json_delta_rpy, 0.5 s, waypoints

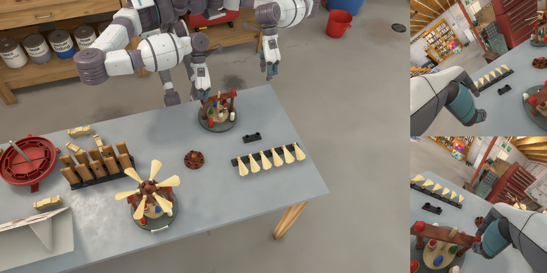R 603 -85 184, 3 -1 -100, 93 -36 4, 6, tips 22 38 153, 24 72 155, 9 56 78. L 658 197 273, 5 -2 -100, -99 13 -5, 22, tips 21 -28 153, 22 -87 155, 9 -54 93. Base. Camera 1475 -479 1299, -50 23 -83, 42 91 0

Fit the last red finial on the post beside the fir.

{"right": {"position": {"x": 0.0, "y": 0.0, "z": 2.0}, "grip": 0.07, "thumb": {"thumb_x": -0.1, "thumb_y": -2.2, "thumb_z": 0.1}, "index": {"index_x": -0.1, "index_y": 2.4, "index_z": 0.4}, "middle": {"middle_x": 0.0, "middle_y": 0.0, "middle_z": -0.1}}, "left": {"position": {"x": -0.1, "y": 0.0, "z": 0.1}, "index": {"index_x": 0.1, "index_y": -0.2, "index_z": -0.6}, "middle": {"middle_x": 0.0, "middle_y": -0.1, "middle_z": -0.3}}, "base": {"forward": 0.1, "left": 0.0, "turn_left": 0.0}}
